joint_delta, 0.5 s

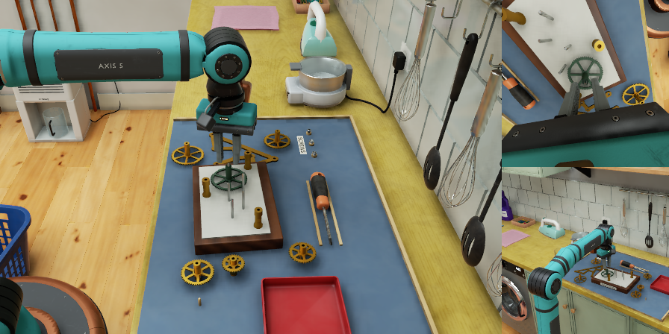R joints -9 -1 95 0 86 -69, 640 89 110, 0 0 -100, -98 22 0, 23. Camera 654 -714 694, 3 79 -61, 100 -4 1

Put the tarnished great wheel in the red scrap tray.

R500500521500479500500
